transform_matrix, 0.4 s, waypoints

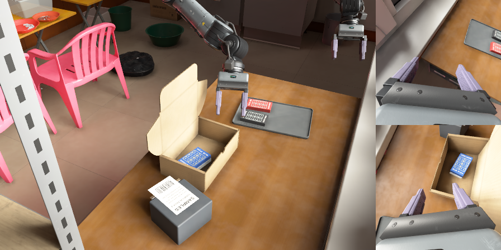R 479 -505 128, 52 -39 -76, -58 -81 1, 68. L 421 96 147, 53 -41 -74, -61 -79 0, 94. Base. Camera 1210 -1076 761, -70 40 -60, 50 87 -1
right matrix: 0.625 -0.583 0.519 0.479 -0.438 -0.812 -0.385 -0.505 0.646 0.013 -0.763 0.128; gripper: 0.068
left matrix: 0.592 -0.607 0.530 0.421 -0.451 -0.795 -0.406 0.096 0.667 0.001 -0.745 0.147; gripper: 0.094
base: 0.000 0.000 0.000

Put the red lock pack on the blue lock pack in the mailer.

right matrix: 0.761 -0.136 0.634 0.430 -0.095 -0.991 -0.098 -0.431 0.641 0.015 -0.767 0.108
left matrix: 0.592 -0.606 0.531 0.422 -0.445 -0.796 -0.410 0.096 0.671 0.006 -0.741 0.148
